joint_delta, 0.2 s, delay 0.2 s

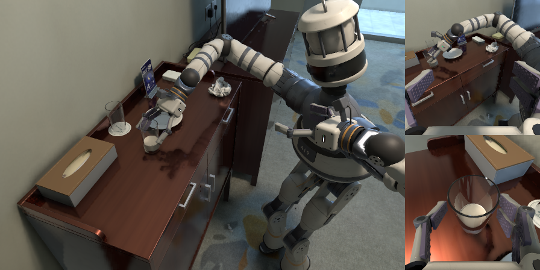R joints -38 121 -119 107 76 37 37, 574 -225 68, 76 30 -57, 37 -93 0, 84. L joints 156 79 86 136 -28 -41 154, 255 72 242, 17 -95 -28, -99 -16 -6, 120. Torso joints 399. Camera 718 515 709, -31 -68 -66, -91 41 0

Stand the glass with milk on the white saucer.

R482517499483480484515501 L499500500500501500498500
